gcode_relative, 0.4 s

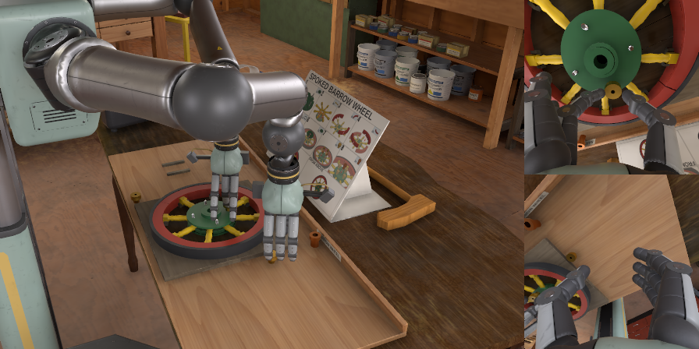R 407 -364 927, 0 0 -100, -49 -87 0, 64, tips 0 -42 145, 23 40 146, 0 40 146, -23 40 147. L 407 -48 848, 0 0 -100, 48 88 0, 25, tips 0 25 144, 23 -88 140, 0 -17 146, -23 -89 140. Base. Camera 20 -1168 1587, 34 80 -49, 92 -40 0

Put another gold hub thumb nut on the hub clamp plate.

T1 G91 G1 X0.0 Y0.0 Z0.0 A0.0 B0.0 C0.0 S64.1
T2 G91 G1 X-0.5 Y-1.2 Z37.6 A0.0 B0.0 C0.0 S38.9
T2 M100 (thumb) 0.0 2.8 0.1
T2 M100 (index) 0.0 -12.4 -9.4
T2 M100 (middle) 0.0 -7.7 0.3
T2 M100 (ring) 0.0 -10.2 -7.4
